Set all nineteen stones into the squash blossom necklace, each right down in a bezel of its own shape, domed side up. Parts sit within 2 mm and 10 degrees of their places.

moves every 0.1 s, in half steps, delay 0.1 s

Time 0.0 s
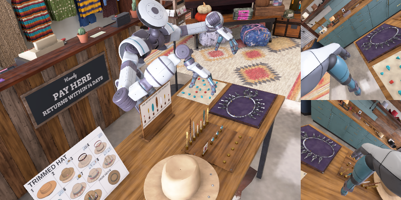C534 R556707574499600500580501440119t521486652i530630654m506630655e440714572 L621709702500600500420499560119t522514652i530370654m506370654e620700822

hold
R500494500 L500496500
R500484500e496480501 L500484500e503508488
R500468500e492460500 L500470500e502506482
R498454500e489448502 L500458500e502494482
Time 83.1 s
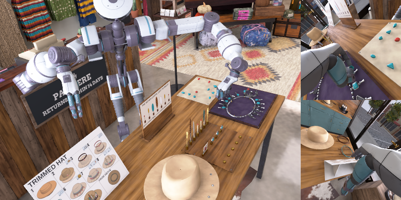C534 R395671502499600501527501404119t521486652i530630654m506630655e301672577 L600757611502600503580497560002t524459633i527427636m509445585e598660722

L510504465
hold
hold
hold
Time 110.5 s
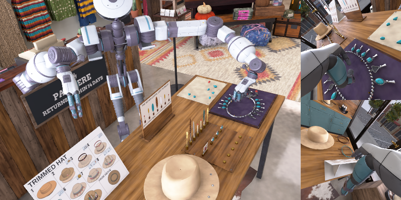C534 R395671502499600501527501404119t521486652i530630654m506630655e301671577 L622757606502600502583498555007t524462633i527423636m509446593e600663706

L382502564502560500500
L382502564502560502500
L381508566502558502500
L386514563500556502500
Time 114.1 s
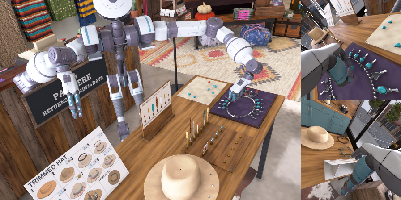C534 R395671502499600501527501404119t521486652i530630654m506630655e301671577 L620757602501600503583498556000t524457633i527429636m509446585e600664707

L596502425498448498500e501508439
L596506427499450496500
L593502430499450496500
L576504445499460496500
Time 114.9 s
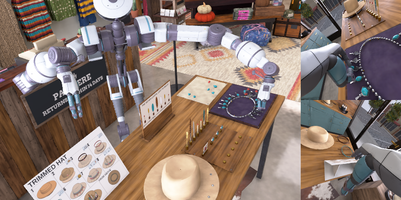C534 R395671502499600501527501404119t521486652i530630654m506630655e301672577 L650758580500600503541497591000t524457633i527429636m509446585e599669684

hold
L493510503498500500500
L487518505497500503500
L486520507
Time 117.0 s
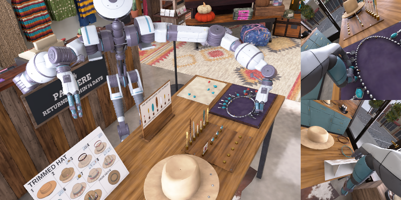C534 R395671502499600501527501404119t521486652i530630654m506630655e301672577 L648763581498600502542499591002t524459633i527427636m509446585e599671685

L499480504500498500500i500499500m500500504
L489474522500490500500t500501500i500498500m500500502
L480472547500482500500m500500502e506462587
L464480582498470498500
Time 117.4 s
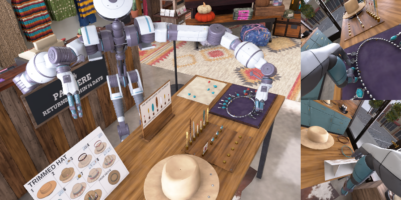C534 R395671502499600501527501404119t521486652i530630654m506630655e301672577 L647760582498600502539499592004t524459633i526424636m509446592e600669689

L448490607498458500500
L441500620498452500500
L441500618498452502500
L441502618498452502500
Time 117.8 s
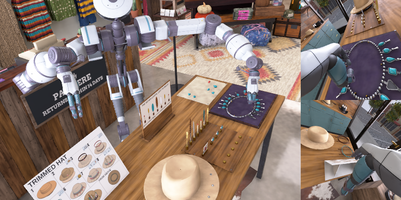C534 R395671502499600501527501404119t521486652i530630654m506630655e301671577 L637757602499600501512499599005t524460633i526423636m509446593e598661720

L442500616500452500500e453456633
L443498610500456500500e450456616
L444498605500458502500e449460603
L449498601498458502500e446470597
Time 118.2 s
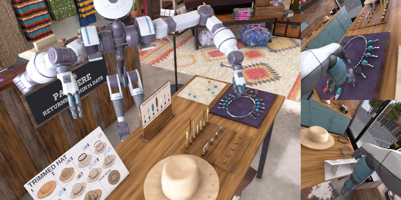C534 R395672502499600501527501404119t521486652i530630654m506630655e301672577 L625758627500600501478499598005t524460633i526423636m509446593e588652748

L449502601500458500500e443484594
L449502603500458500500e431504602
L447500609500456500500e417520609
L444502617502452500500e407530609
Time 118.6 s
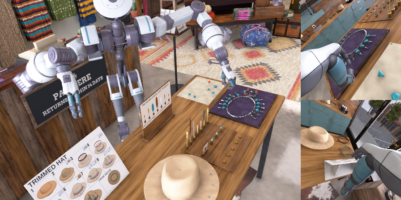C534 R395671502499600501527501404119t521486652i530630654m506630655e301671577 L614757648500600499450500587005t524460633i526423636m509446593e575648769

L441500618500452500500e395532608
L441504618500452500500e386538600
L441512618502452500500
L446518605502458500500e407508562
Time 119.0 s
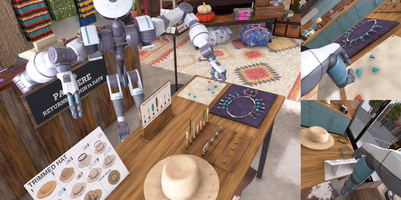C534 R395671502499600501527501404119t521486652i530630654m506630655e301671577 L601757673500600499423501564005t524460633i526423636m509446593e553656792

L460524579502468500500e448478532
L477524550504480501500e486466507
L493516523504490501500e502478498
Le507490497
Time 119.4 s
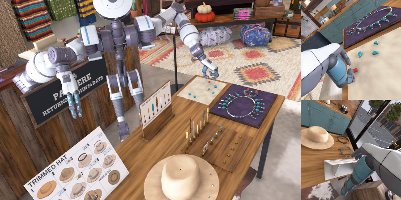C534 R394671502499600501527501404119t521486652i530630654m506630655e301672577 L592761690500600499410501544005t524460633i526423636m509446593e539655801

hold
hold
L497508493e514500491
L495514485e523500487
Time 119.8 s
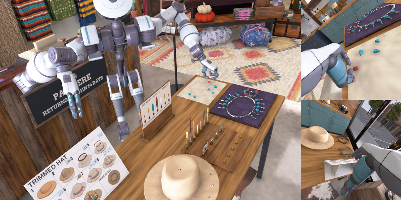C534 R395671502499600501527501404119t521486652i530630654m506630655e301671577 L592762691500600500409500543005t524460633i526423636m509446593e540654800

L495520485e528498484
L498518491t500498500i500502500e524496485
L499514496t500495500i500506500e519490490
L500510500t500495500e517488487
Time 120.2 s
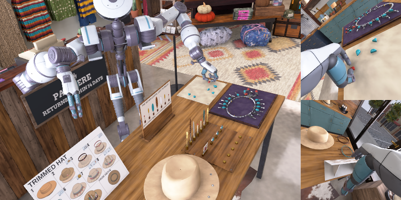C534 R395671502499600501527501404119t521486652i530630654m506630655e301671577 L591766688500600500410500543005t524460633i526423636m509446593e545653797

Lt500496500i501506500e510490494
Lt500497500i501506500
Lt500501499i500502498
Lt501499498i501502497m500500497
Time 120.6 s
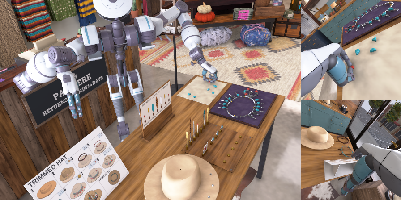C534 R395671502499600501527501404119t521486652i530630654m506630655e301671577 L591767688500600500410500543000t524456634i527429637m509446593e547652796

Lm500501496
Lt501496499i501503499
L500498500m500500496
L500488500
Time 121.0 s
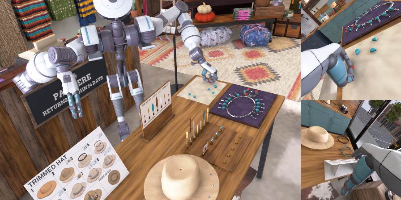C534 R395671502499600501527501404119t521486652i530630654m506630655e301671577 L591767688500600500410500543000t524457633i528429635m509447589e547652796

L503476497
L516458481500496500500m500499497
L537448461500492500500
L564462432500488500500
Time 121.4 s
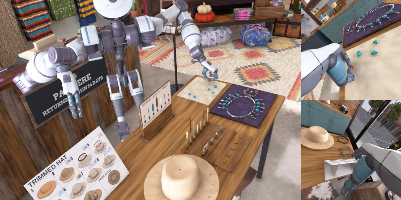C534 R395671502499600501527501404119t521486652i530630654m506630655e301671577 L593762687500600500409500542000t524456633i528429636m509446586e547649795

L587486411500484500500e594530426
L598500399500482500500e601544412
L600502399500482498500e597538402
L597500401500482498500e590530397
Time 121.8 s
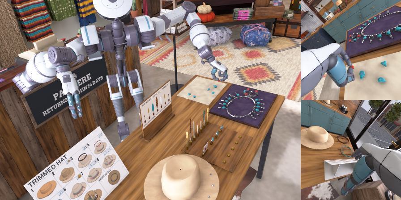C534 R395671502499600501527501404119t521486652i530630654m506630655e301671577 L609757670499600500405499532000t524456634i528429636m509445584e564652782

L596496400500482498500e583526393
L596498400500482498500e576524388
L598498399501482496500
L597502401500482498500
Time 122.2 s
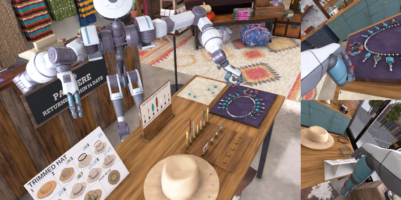C534 R395671502499600501527501404119t521486652i530630654m506630655e301672577 L629757650499600500402499519000t524456634i528429636m509445584e582658760

L595504402500482498500
L576506423501486496500
L553504446501490496500
L528502475
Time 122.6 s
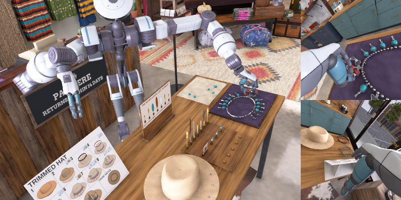C534 R395671502499600501527501404119t521486652i530630654m506630655e301672577 L648758630499600501400499507000t524456634i528429636m509445584e594660736

L510500494
hold
hold
L499510494494502499500
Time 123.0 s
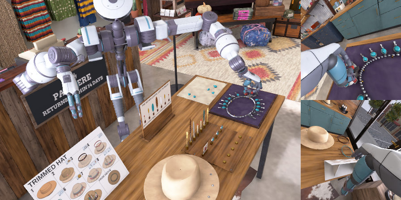C534 R395671502499600501527501404119t521486652i530630654m506630655e301672577 L652758627500600501400500505000t524456634i528429636m509445584e595660732

L499518487488504499500
L498518489489504502500
L499514494494502501500
L500512498
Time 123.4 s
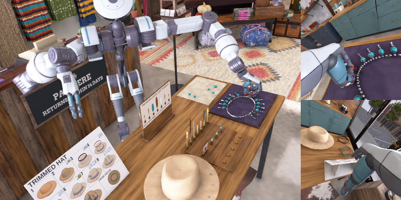C534 R395671502499600501527501404119t521486652i530630654m506630655e301672577 L652761625500600495400500507000t524456634i528429636m509445584e595660732

L500512500
L500510500
L500508500
hold
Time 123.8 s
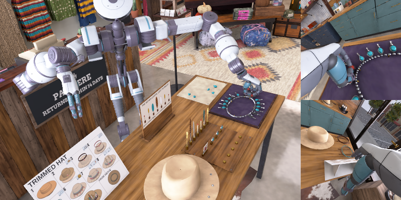C534 R395671502499600501527501404119t521486652i530630654m506630655e301672577 L652763625500600494400500507000t524456634i528429636m509445584e595661731

hold
hold
L500500500500500502500t500498499i500502499
L500498500t499500500i500501500
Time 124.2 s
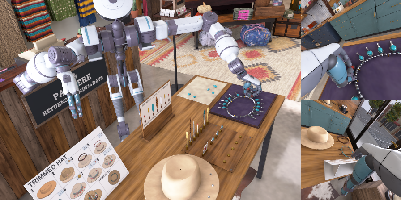C534 R395671502499600501527501404119t521486652i530630654m506630655e301672577 L652764625500600494400500507000t524456634i528429636m509445584e595661731

Lt500501500i500499500
hold
L500498500t500502500i500498500
L500496500t500502500i499496500m500500504
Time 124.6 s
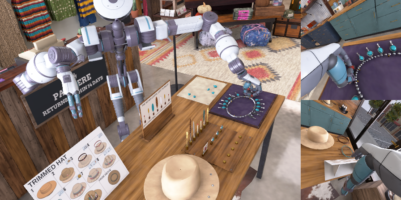C534 R395671502499600501527501404119t521486652i530630654m506630655e301672577 L652763625499600494400500507000t524457634i528429636m509445584e595661731

L500488500m500500506
L498480502500502500500t500499500i499499500m500500506
L480472508500514498500t500503500i499497500m500500504
L455472517500528498500t500505500i499495500m500500503
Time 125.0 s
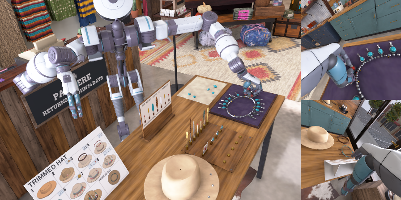C534 R395671502499600501527501404119t521486652i530630654m506630655e301672577 L652761625499600494400500508003t524458634i527425636m509445590e595660732

L426482531501548496500e469498583
L401494542501566496500e458494599
L388500545501574496500e450488606
L385504549500576498500e448480595
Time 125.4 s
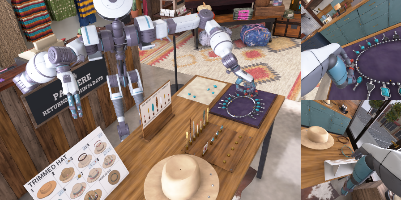C534 R395671502499600501527501404119t521486652i530630654m506630655e301671577 L638757630501600495408502539010t524463634i526420636m509445593e589659748

L386502545500576498500e451470582
L388500543498574498500
L401506540498566498500
L414512537498556500500e481446520
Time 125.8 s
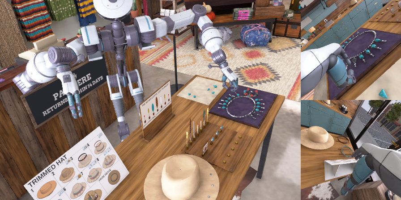C534 R395671502499600501527501404119t521486652i530630654m506630655e301671577 L614757639502600496441505581010t524463634i526420636m509445593e579653765

L424516528500550502500e493446503
L435522525500544502500e503444486
L447526519500536502500
L469518512500520502500
